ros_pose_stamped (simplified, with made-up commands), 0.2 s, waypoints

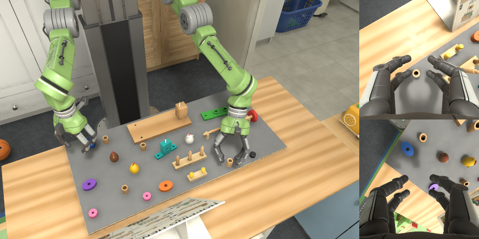R 504 -296 129, 0 0 -100, 73 68 0, 44, tips 18 -30 146, 18 30 146, -18 29 147, -18 -29 147. L 732 145 77, 42 -29 -86, -56 -83 0, 33, tips 18 25 146, 18 -24 146, -18 -25 146, -18 25 147. Base. Camera 1131 -249 869, -59 30 -75, 43 90 2
right_pose: {position: {x: 0.5036, y: -0.2964, z: 0.1288}, orientation: {x: -0.399, y: -0.917, z: 0.000, w: 0.002}}
right_gripper: {position: 0.0436}
right_thumb: {thumb_x: 0.0184, thumb_y: -0.0296, thumb_z: 0.1464}
right_index: {index_x: 0.0184, index_y: 0.0300, index_z: 0.1464}
right_middle: {middle_x: -0.0184, middle_y: 0.0295, middle_z: 0.1466}
right_ring: {ring_x: -0.0184, ring_y: -0.0295, ring_z: 0.1466}
left_pose: {position: {x: 0.7320, y: 0.1445, z: 0.0775}, orientation: {x: 0.921, y: -0.285, z: 0.254, w: 0.078}}
left_gripper: {position: 0.0332}
left_thumb: {thumb_x: 0.0184, thumb_y: 0.0248, thumb_z: 0.1463}
left_index: {index_x: 0.0184, index_y: -0.0243, index_z: 0.1462}
left_middle: {middle_x: -0.0184, middle_y: -0.0248, middle_z: 0.1464}
left_ring: {ring_x: -0.0184, ring_y: 0.0246, ring_z: 0.1465}
base: {forward: 0.0000, left: 0.0000, turn_left: 0.000}

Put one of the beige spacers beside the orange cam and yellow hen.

right_pose: {position: {x: 0.5035, y: -0.2964, z: 0.1288}, orientation: {x: -0.399, y: -0.917, z: 0.000, w: 0.002}}
right_gripper: {position: 0.0433}
right_thumb: {thumb_x: 0.0184, thumb_y: -0.0295, thumb_z: 0.1464}
right_index: {index_x: 0.0184, index_y: 0.0300, index_z: 0.1463}
right_middle: {middle_x: -0.0184, middle_y: 0.0296, middle_z: 0.1466}
left_pose: {position: {x: 0.7319, y: 0.1534, z: 0.0643}, orientation: {x: 0.919, y: -0.297, z: 0.247, w: 0.081}}
left_gripper: {position: 0.0335}
left_thumb: {thumb_x: 0.0184, thumb_y: 0.0250, thumb_z: 0.1463}
left_index: {index_x: 0.0184, index_y: -0.0246, index_z: 0.1462}
left_middle: {middle_x: -0.0184, middle_y: -0.0251, middle_z: 0.1465}
left_ring: {ring_x: -0.0184, ring_y: 0.0243, ring_z: 0.1463}
base: {forward: 0.0000, left: 0.0001, turn_left: 0.000}
